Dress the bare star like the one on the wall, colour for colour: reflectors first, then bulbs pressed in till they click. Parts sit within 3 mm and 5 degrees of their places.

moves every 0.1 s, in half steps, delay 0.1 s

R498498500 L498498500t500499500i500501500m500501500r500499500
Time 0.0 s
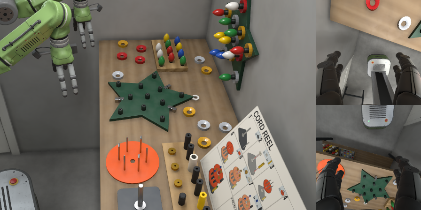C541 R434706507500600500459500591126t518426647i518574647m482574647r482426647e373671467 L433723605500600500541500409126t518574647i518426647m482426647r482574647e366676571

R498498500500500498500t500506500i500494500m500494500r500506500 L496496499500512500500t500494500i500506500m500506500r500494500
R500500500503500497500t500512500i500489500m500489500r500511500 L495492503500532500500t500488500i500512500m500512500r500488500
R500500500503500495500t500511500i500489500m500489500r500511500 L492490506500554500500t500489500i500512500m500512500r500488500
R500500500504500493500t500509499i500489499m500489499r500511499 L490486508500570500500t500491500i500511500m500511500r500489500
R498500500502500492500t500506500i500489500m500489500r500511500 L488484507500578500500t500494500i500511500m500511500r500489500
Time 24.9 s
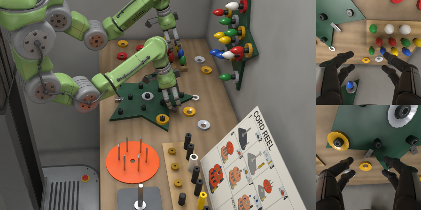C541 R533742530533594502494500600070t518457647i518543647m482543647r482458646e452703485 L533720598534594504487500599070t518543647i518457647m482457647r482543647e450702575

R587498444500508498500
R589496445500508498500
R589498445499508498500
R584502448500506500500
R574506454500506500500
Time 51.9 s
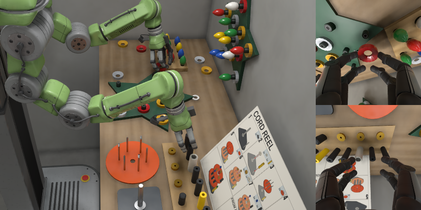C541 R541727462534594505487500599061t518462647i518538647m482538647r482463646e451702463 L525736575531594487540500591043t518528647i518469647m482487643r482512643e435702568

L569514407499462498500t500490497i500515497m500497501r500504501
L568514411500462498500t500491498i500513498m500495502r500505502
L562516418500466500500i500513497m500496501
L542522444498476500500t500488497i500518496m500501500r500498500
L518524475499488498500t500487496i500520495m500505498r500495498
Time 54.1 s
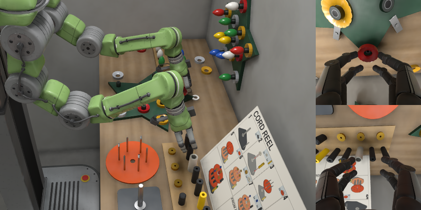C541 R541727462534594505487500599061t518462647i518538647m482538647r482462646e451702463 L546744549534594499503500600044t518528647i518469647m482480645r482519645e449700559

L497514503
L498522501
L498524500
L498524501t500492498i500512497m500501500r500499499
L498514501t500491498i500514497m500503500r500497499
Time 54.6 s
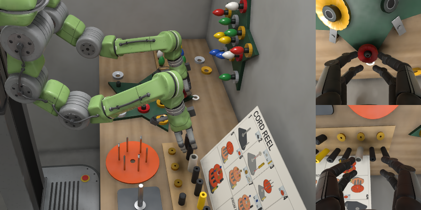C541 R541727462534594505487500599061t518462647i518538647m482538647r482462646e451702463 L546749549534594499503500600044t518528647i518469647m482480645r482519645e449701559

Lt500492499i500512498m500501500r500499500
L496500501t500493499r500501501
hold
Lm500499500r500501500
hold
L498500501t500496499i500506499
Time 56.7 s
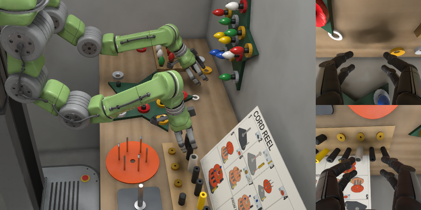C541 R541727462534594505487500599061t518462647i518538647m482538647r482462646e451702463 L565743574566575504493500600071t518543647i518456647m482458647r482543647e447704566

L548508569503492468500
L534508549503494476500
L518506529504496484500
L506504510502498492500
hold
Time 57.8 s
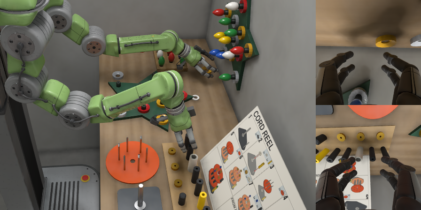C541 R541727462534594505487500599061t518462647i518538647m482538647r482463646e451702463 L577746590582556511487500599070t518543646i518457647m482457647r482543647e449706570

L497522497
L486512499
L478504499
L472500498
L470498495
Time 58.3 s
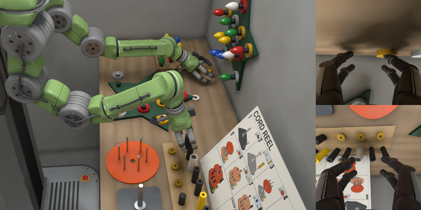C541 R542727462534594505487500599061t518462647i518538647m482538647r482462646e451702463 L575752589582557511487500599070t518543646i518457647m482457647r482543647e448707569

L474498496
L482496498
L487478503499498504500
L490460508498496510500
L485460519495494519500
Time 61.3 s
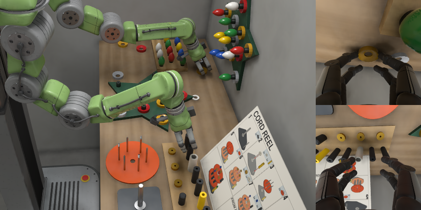C541 R541727462534594505487500599061t518462647i518538647m482538647r482463646e451702463 L571754600546588513472500596043t518529646i518470646m482479644r482521645e467693575

L484460488500496500500m500505499r500495499
L466442471500494500500t500492498i500511498m500498501r500502501
L439438453500488500500t500493499m500495502r500505502
L420446438500484500500t500492498i500512497m500497501r500503501
Re502498500 L413454433500484500500t500490498i500515497m500501500r500499500e430534463
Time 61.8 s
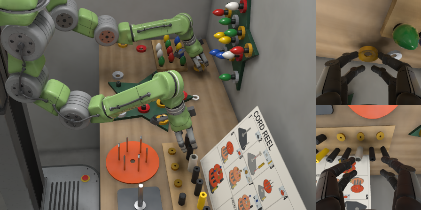C541 R542727462534594505487500599061t518462647i518538647m482538647r482462646e451702463 L564745595545588516467500594043t518528646i518470646m482484644r482516644e460695571

L410462430500484500500t500489497i500516496m500504499r500496499
L410466430500482502500t500488497i500518496m500505498r500495498
L410466430500482502500t500487496i500519495m500506498r500494498
L410466430500482502500
L410468430500482502500r500498499
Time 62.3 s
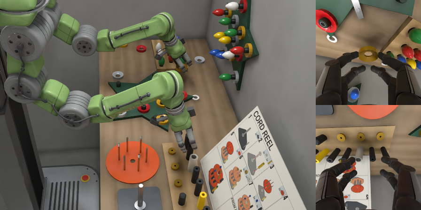C541 R541727462534594505487500599061t518462647i518538647m482538647r482462646e451701463 L542734578543588522453500589042t518528647i518471646m482487642r482513643e441702563

L410468430500482502500m500501500
L408468429500484500500
L408468429500484500500
L409468432500482502500
L409468432498482501500e464484496
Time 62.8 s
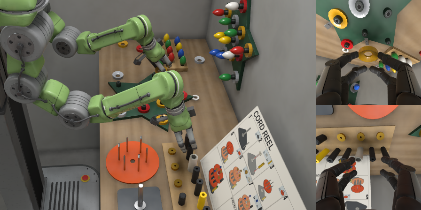C541 R541727462534594505487500599061t518462647i518538647m482538647r482462646e451701463 L519726560540587529441500581042t518528646i518471646m482490642r482511642e425702559

L410466430498482501500e471484500
Re498498500 L410468430500482502500e473472502
L409476432500482502500
L406492435500482502500
L426524458500486502500
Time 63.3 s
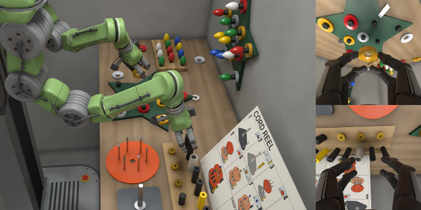C541 R542727462534594505487500599061t518462647i518538647m482538647r482462646e451701463 L496718542535587534429500570042t518528646i518471646m482490642r482511642e416696560

L463568493500488502500e475506521
L497596524500490502500
L519598541500490502500t500488497i500517496m500498501r500502501
L522580536498494500500t500487496i500519495m500499500r500500501
L513558522498496500500
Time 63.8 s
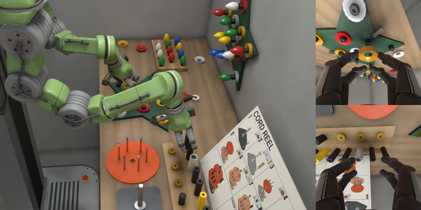C541 R541727462534594505487500599061t518462647i518538647m482538647r482462646e451701463 L488735542530588538422499562042t518528646i518471646m482489642r482511642e411697564

L504532509t500487497r500499500
L498514501t500489497i500517496m500498501r500502500
L498504500t500493499i500511498m500493503r500507502
L498502500t500494499i500509499m500491503r500509503
Li500509498m500493502r500507502
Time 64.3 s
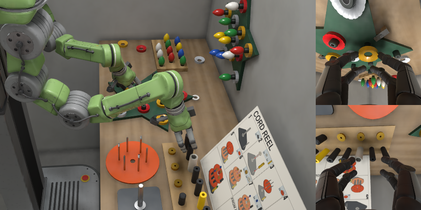C541 R541727462534594505487500599061t518462647i518538647m482538647r482462646e451701463 L490743545529588538421500561042t518528647i518470646m482487643r482513643e410700564

hold
Li500510498m500499500
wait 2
L497500495
L496500493
L495502495
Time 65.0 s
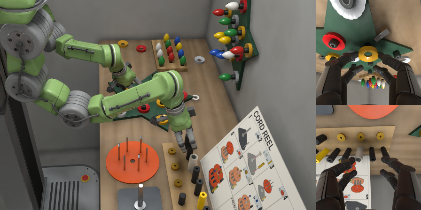C541 R541727462534594505487500599061t518462647i518538647m482538647r482462646e451701463 L490744544529588538421500561043t518529647i518470647m482480645r482520645e410700564

L497504497
L498512500
L498520501
L498526501
L498524500
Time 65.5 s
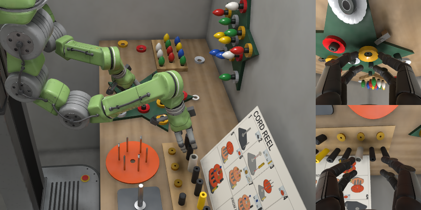C541 R541727462534594505487500599061t518462647i518538647m482538647r482463646e451701463 L490746543529588538421500561043t518529647i518470647m482480645r482520645e410701565

L498514501
hold
hold
hold
L498500500t500497499i500505499
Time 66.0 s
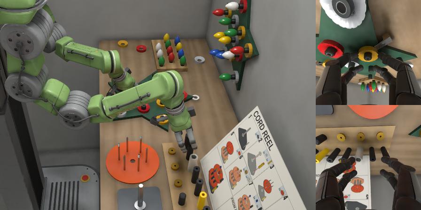C541 R541727462534594505487500599061t518462647i518538647m482538647r482462646e451701463 L490749544529588538421500561043t518528647i518470647m482480645r482520645e409702565

L498502500t500501500i500501500
Li500499500m500499500r500501500
Lt500501500i500498500m500498500r500502500
L498498501t500502500i500498500m500497500r500503500
L497494503t500503500i500497500m500496500r500504500
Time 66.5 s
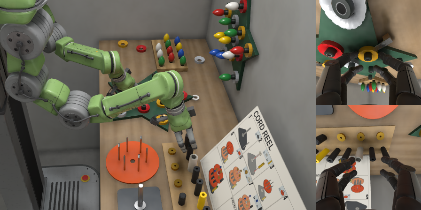C541 R541727462534594505487500599061t518462647i518538647m482538647r482462646e451701463 L490750543529588538421500561045t518530647i518469647m482480645r482520645e409702565

L493478513500496500500t500508500i500492500m500487501r500513501
L487462528498490501500t500512500i500488500m500481502r500518502
L477460556495480503500i500489499m500483501r500517501
L467470581493472504500i500493500m500489501
L461482596493470504500i500499500m500495500r500506500
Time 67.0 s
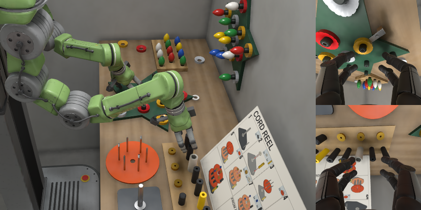C541 R542727462534594505487500599061t518462647i518538647m482538647r482462646e451701463 L488744549525589538417500555068t518541647i518458647m482463647r482537647e407700566

L460492600493470504500
L460498600493468504500i500502500
L461500596491468504500m500499500
Re500498500 L464504592493470503500e472510477
Re500496500 L466510585493474503500e484520474
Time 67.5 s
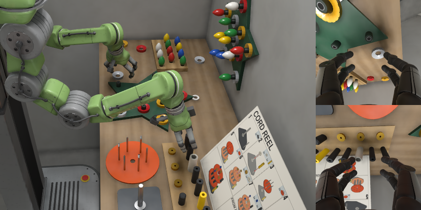C541 R541727462534594505487500599061t518462647i518538647m482538647r482462646e451701463 L478742574512593535405500531071t518543647i518456647m482458647r482543647e396697566

Re500496500 L477518556498482501500e492520482
L488522524
L497518505502498500500
L500508500
hold
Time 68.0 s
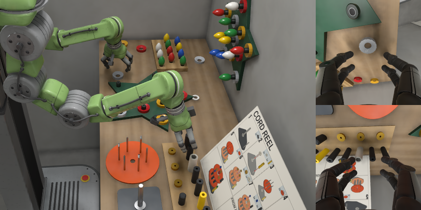C541 R541727462534594505487500599061t518462647i518538647m482538647r482462646e451701463 L473746586506594534402500518071t518543647i518457647m482457647r482543647e393700562

hold
hold
L500520498t500495500i500505500m500505500r500494500
L500540498t500489500i500511500m500511500r500489500
L500542498t500488500i500512500m500512500r500488500
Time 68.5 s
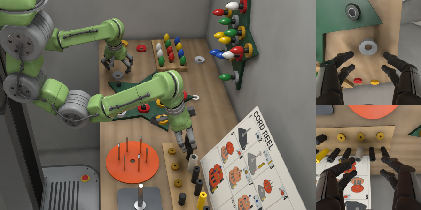C541 R541727462534594505487500599061t518462647i518538647m482538647r482462646e451701463 L473749586506594534402500518067t518541647i518459647m482459647r482541647e393701562

L500528500t500488500i500512500m500512500r500488500
L498514500t500498499i500503499m500503499r500497499
Lt500494498i500508498m500509498r500491498
Lt500490497i500514496m500513496r500487496
Lt500487497i500518496m500516496r500484496
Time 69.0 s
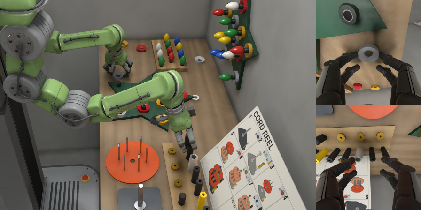C541 R541727462534594505487500599061t518462647i518538647m482538647r482462646e451701463 L473754586506594534402500518045t518530646i518469646m482473646r482527646e393702562

hold
L498494500t500487497i500518496m500508498r500492498
L500472492500504500500t500488498i500515497m500501501r500499501
L503448480500510500500t500492499i500510498m500494502r500506502
L505440454500522500500t500494499i500509499m500492503r500508503
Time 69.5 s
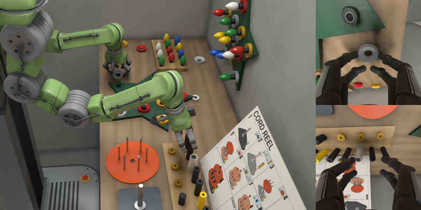C541 R542727462534594505487500599061t518462647i518538647m482538647r482462646e451701463 L474751584507594534402500520043t518528646i518470646m482487643r482513643e393702562

L507448428500532500500t500493498i500511498m500495501r500505501
L509464416500536500500t500491498i500513497m500501500r500499500
L511478418498534500500t500490498i500515497m500504499r500496499
L506502446498522500500t500489497i500517496m500505498r500495498
L502520474500510500500t500488497i500519495m500505498r500495498
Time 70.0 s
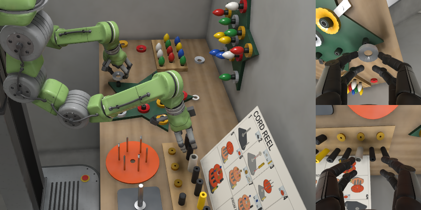C541 R541727462534594505487500599061t518462647i518538647m482538647r482463646e451701463 L476741567516594531411500545043t518529647i518470647m482483644r482517644e394698568

L500520492500504500500t500489497i500516496m500502499r500498499
L499508498t500493499i500511498m500496502r500505502
L498500500498500500500t500494498i500509498m500493502r500507502
hold
hold
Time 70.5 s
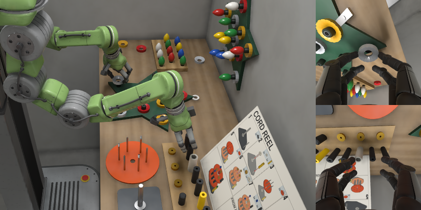C541 R541727462534594505487500599061t518462647i518538647m482538647r482462646e451701463 L476744565516594530412500547043t518529647i518470647m482482644r482519644e394699569

Lt500493499
hold
L496502499
L496506499
L496514499
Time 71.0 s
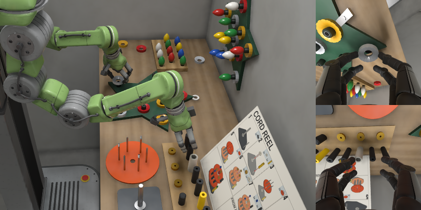C541 R541727462534594505487500599061t518462647i518538647m482538647r482462646e451701463 L476744565516594530412500547044t518529647i518470647m482480645r482520644e394699569

L498522500
L498526501
L498524501
L498514500
L498504500
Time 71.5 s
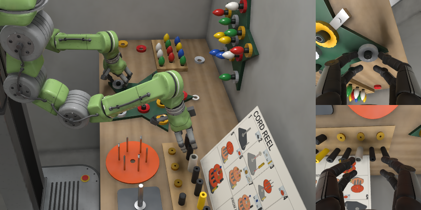C541 R541727462534594505487500599061t518462647i518538647m482538647r482462646e451701463 L476750565516594530412500547044t518529647i518469647m482480645r482520644e393700569

hold
hold
L498500500t500495499i500507499
L498502500t500498500i500502500
Lt500501500i500499500
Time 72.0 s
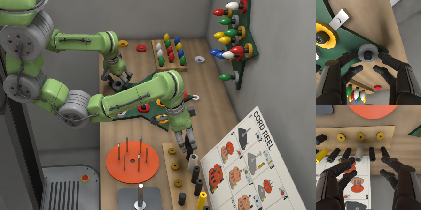C541 R541727462534594505487500599061t518462647i518538647m482538647r482462646e451701463 L476750565516594530412500547044t518529647i518469647m482480645r482520644e393700569

Lt500501500i500499500m500498500r500502500
L498498501t500502500i500498500m500497500r500503500
L500492502t500503500i500498500m500496500r500504500
L507470504500504500500t500505500i500495500m500492501r500508501
L520446511500510500500t500510500i500490500m500485502r500515502
L548438523500518500500t500510500i500489500m500483502r500517502
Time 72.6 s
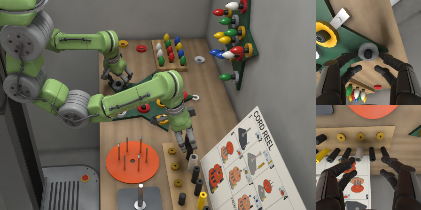C541 R541727462534594505487500599061t518462647i518538647m482538647r482462646e451701463 L477748565516594530412500548051t518533647i518466647m482475645r482525645e394700568

L575446538500526500500i500493500m500486501r500514501
L593462548500532500500i500498500
L601476552500534500500
L603484553502534499500
L603488553502534499500
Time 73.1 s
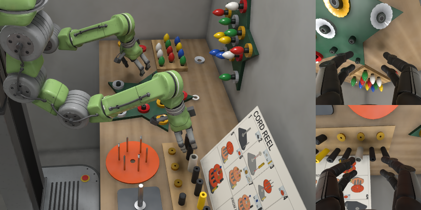C541 R541727462534594505487500599061t518462647i518538647m482538647r482462646e451701463 L493737573521594526424500565070t518543647i518457647m482458647r482542647e409701563

L603490551500536498500
L603490551500536498500
L605488551500534498500
L603490551500534498500
L603490553500536498500
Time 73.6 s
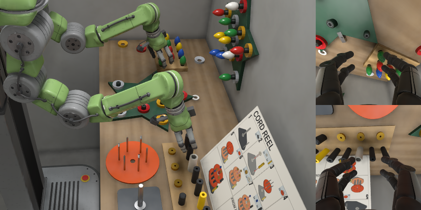C541 R541727462534594505487500599061t518462647i518538647m482538647r482462646e451701463 L521734586528594518447500585070t518543647i518457647m482458647r482542646e433700566

L603490553500536498500
L603490551500534498500
L604492549500534498500
L603502551500534498500
L602516548500534498500
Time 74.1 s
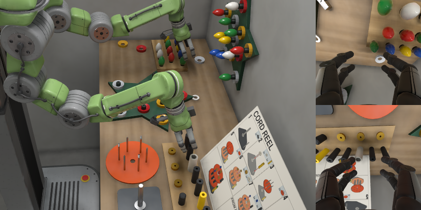C541 R541727462534594505487500599061t518462647i518538647m482538647r482463646e451701463 L551732601532594507478500598070t518543647i518457647m482458647r482542646e458691576

L585542540500530498500
L565564531501524496500
L535564516501514496500
L513548505
L499528498500502498500
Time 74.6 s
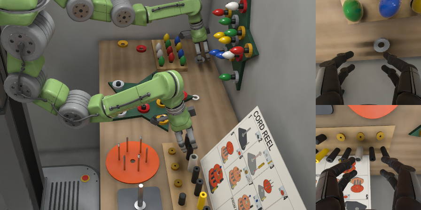C541 R542727462534594505487500599061t518462647i518538647m482538647r482462646e450701463 L571743610533594499501500600070t518543647i518457647m482458647r482542646e476679585

hold
hold
hold
hold
hold
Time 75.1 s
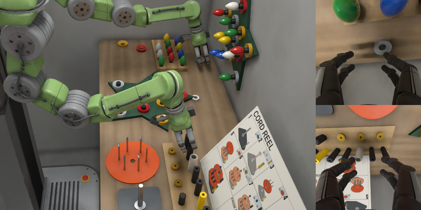C541 R541727462534594505487500599061t518462647i518538647m482538647r482462646e450701463 L571747610534594499502500600070t518543647i518457647m482458647r482542646e476680585

hold
hold
L497498497
hold
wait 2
L499516496
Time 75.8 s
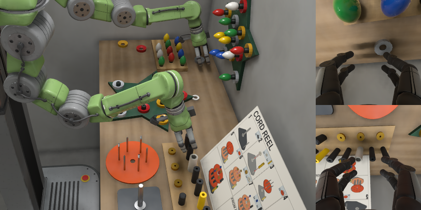C541 R541727462534594505487500599061t518462647i518538647m482538647r482462646e450701463 L571747610534594499502500600070t518543647i518457647m482458647r482542646e476680585

L499534494
L497536493
L497522497
L487510501
L478504505
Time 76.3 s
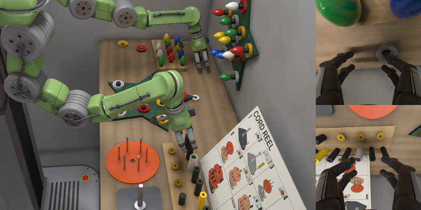C541 R542727462534594505487500599061t518462647i518538647m482538647r482462646e450701463 L571753609534594499502500600070t518543647i518457647m482458647r482542646e477680585

L470500507
L468498507
L474498506
L483494504
L491480504
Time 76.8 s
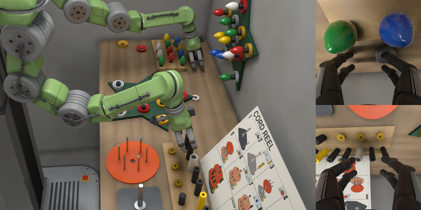C541 R541727462534594505487500599061t518462647i518538647m482538647r482462646e450701463 L565754611534594499502500600070t518543647i518457647m482458647r482542646e471686585

L496462507
L501458531
L502468552
L502482552
L501494533
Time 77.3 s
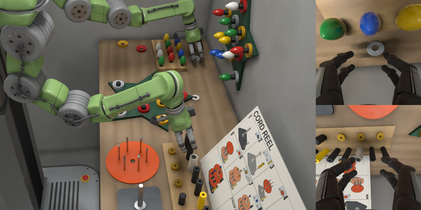C541 R541727462534594505487500599061t518462647i518538647m482538647r482462646e450701463 L565746618534594499502500600070t518543647i518457647m482458647r482542646e472683588

L498500516
L499500504
hold
hold
hold
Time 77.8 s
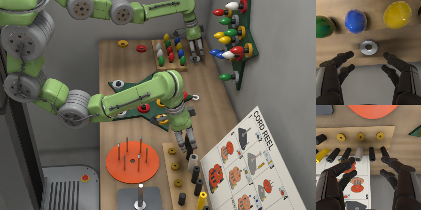C541 R541727462534594505487500599061t518462647i518538647m482538647r482462646e450701463 L565746622534594499502500600070t518543647i518457647m482458647r482542646e473681591

hold
L500520498t500498500i500503500m500503500r500497500
L502538499t500492500i500508500m500508500r500491500
L500540498t500488500i500512500m500512500r500488500
L500524500t500488499i500512500m500512500r500488500
L499512498m500508500r500493500
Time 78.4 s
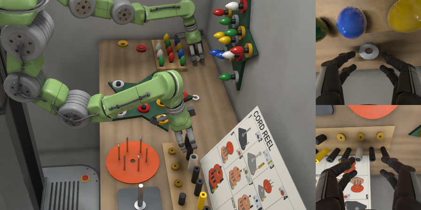C541 R541727462534594505487500599061t518462647i518538647m482538647r482462646e450701463 L566752622534594499502500600057t518536647i518463647m482464647r482536647e475680591

Lt500495499i500507499m500506499r500494499
Lt500492498i500512497m500511497r500489497
L496500499t500487497i500518495m500516496r500484496
Lm500513496
L496494499t500486497i500519496m500510498r500490498
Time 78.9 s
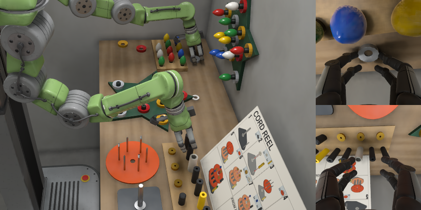C541 R541727462534594505487500599061t518462647i518538647m482538647r482462646e450701463 L566754622534594499502500600043t518529646i518470646m482479644r482521644e475680591

L497472497i500519495
L495446495t500490498i500514497m500497501r500502501
L486420482500498500500t500494499i500510498m500491503r500508503e481514485
L475412465500496500500t500493498i500512497m500493502r500507502e475522476
Re506508499 L462420444500496500500t500491498i500513497m500498501r500502501e463528465
